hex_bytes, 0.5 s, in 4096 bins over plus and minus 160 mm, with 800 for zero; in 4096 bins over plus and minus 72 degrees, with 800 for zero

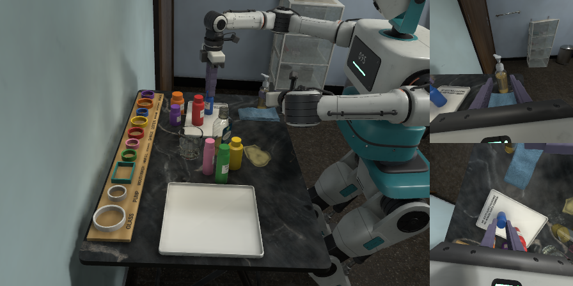R 23 610 1234, -1 100 0, 30 0 -95, 25. L 251 622 1267, -20 35 92, 98 -1 22, 50. Base. Camera 710, 4 56 82, 100 -7 0

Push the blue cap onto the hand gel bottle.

7FC8028D7800800800E428037FA8058018028049CD800800800
